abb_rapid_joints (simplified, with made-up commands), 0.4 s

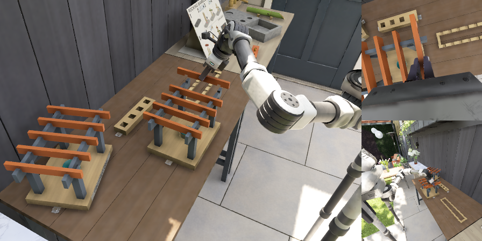R joints -66 105 76 113 93 82 -58, 764 68 228, 44 6 -89, 15 -99 0, 11. Torso joints 645. Camera 304 932 828, 41 -64 -65, -82 -57 4
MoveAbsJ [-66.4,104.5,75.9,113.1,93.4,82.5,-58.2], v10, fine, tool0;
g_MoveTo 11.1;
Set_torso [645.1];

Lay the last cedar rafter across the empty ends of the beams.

MoveAbsJ [-67.0,103.4,77.5,114.3,95.0,81.4,-58.6], v50, fine, tool0;
g_MoveTo 6.8;
